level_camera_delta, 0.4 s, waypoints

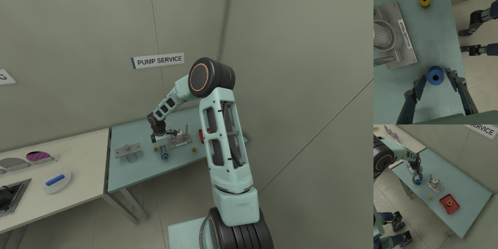R -142 646 466, 0 100 0, 37 0 -93, 63. Base. Camera 691, 0 66 75, 100 0 0

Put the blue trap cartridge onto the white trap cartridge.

R500502500500499500476 B501500500
